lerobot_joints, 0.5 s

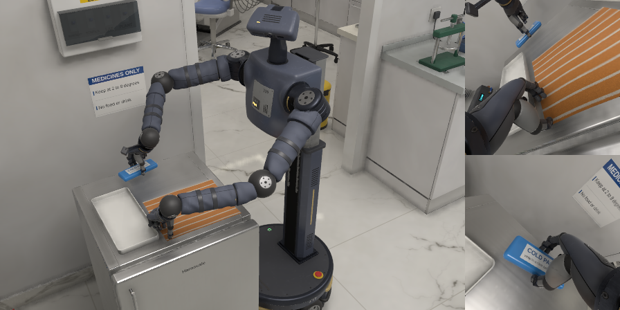R joints 80 30 -100 85 58 -105 140, 570 -242 59, 0 -3 -100, 12 -99 3, 56, tips 15 12 124, 24 83 125, 6 83 125, -11 42 56, -22 42 51. L joints 55 16 -42 49 78 -80 -75, 628 113 15, 0 -1 -100, -1 100 -1, 44, tips 15 -17 124, 24 -76 125, 6 -76 125, -10 -40 66, -21 -39 60. Torso joints 737. Base. Camera 1098 1313 1174, -45 -70 -55, -83 55 -3
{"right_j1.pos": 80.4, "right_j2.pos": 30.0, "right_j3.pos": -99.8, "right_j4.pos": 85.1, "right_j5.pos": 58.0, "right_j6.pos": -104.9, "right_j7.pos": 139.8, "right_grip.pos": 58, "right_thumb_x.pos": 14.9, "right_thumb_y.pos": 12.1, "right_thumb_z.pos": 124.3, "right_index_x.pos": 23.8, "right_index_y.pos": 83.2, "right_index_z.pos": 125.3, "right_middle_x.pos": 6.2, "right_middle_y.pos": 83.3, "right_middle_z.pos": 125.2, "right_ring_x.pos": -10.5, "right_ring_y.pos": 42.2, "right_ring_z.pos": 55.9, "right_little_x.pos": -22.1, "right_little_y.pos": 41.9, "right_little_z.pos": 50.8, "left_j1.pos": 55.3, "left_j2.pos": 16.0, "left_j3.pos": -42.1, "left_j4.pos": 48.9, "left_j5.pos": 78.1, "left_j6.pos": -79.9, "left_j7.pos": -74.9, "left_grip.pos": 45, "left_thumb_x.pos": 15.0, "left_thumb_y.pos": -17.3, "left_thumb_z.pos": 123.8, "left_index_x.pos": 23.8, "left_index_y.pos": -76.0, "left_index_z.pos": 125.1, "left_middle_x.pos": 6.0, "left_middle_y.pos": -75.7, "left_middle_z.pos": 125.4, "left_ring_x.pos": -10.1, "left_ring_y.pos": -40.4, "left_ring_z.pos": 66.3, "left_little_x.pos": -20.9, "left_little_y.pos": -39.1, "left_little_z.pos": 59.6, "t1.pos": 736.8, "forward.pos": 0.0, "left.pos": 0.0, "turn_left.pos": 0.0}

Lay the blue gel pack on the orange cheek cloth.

{"right_j1.pos": 81.9, "right_j2.pos": 23.3, "right_j3.pos": -103.6, "right_j4.pos": 96.6, "right_j5.pos": 50.6, "right_j6.pos": -99.5, "right_j7.pos": 130.1, "right_grip.pos": 43, "right_thumb_x.pos": 15.8, "right_thumb_y.pos": 30.1, "right_thumb_z.pos": 121.7, "right_index_x.pos": 22.6, "right_index_y.pos": 74.8, "right_index_z.pos": 124.7, "right_middle_x.pos": 6.0, "right_middle_y.pos": 73.7, "right_middle_z.pos": 123.4, "right_ring_x.pos": -10.7, "right_ring_y.pos": 42.4, "right_ring_z.pos": 55.7, "right_little_x.pos": -21.4, "right_little_y.pos": 41.1, "right_little_z.pos": 51.4, "left_j1.pos": 55.2, "left_j2.pos": 15.9, "left_j3.pos": -42.0, "left_j4.pos": 48.4, "left_j5.pos": 78.2, "left_j6.pos": -79.8, "left_j7.pos": -75.4, "left_grip.pos": 45, "left_thumb_x.pos": 15.2, "left_thumb_y.pos": -17.7, "left_thumb_z.pos": 123.8, "left_index_x.pos": 23.8, "left_index_y.pos": -76.2, "left_index_z.pos": 125.1, "left_middle_x.pos": 6.8, "left_middle_y.pos": -76.1, "left_middle_z.pos": 124.8, "left_ring_x.pos": -10.2, "left_ring_y.pos": -40.5, "left_ring_z.pos": 66.4, "left_little_x.pos": -20.5, "left_little_y.pos": -39.1, "left_little_z.pos": 59.3, "t1.pos": 737.6, "forward.pos": 0.0, "left.pos": 0.0, "turn_left.pos": 0.0}
